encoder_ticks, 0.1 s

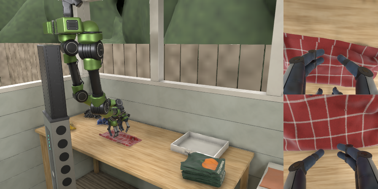R joints -43 4 69 42 -62 98, 341 107 851, 0 0 -100, 31 -95 0, 31, tips 0 -25 146, 12 24 147, -12 23 147. L joints -1 1 73 42 -66 94, 468 150 850, 0 0 -100, 31 -95 0, 31, tips 0 25 145, 12 -24 146, -12 -24 146. Torso joints 835. Base. Camera -422 -1566 1659, 52 82 -25, 84 -54 -2
1561,2097,2837,2520,1347,3164,31,0,-25,146,12,24,147,-12,23,147,2041,2064,2874,2523,1299,3114,31,0,25,145,12,-24,146,-12,-24,146,835,0,0,2048

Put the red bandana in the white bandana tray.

1561,2112,2784,2535,1376,3134,31,0,-25,146,12,24,147,-12,23,147,2040,2079,2822,2535,1327,3087,31,0,25,145,12,-24,146,-12,-24,146,835,0,0,2048
